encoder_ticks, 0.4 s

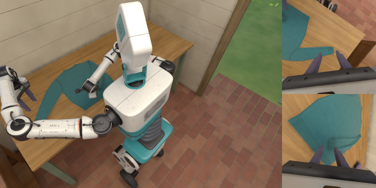R joints 96 -10 -112 88 -107 93 -132, 462 17 65, 45 -35 -82, 64 -51 57, 45. L joints 106 53 -95 71 -83 101 -123, 531 399 218, 0 0 -100, -61 79 0, 61. Torso joints 339. Base. Camera -301 388 1053, 39 -46 -79, -74 -67 2
3145,1938,774,3052,829,3101,547,45,3256,2647,969,2859,1102,3194,644,61,339,0,0,2048

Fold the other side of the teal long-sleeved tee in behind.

3164,2013,837,3094,903,3119,582,45,3256,2647,969,2859,1102,3194,644,61,339,0,0,2048
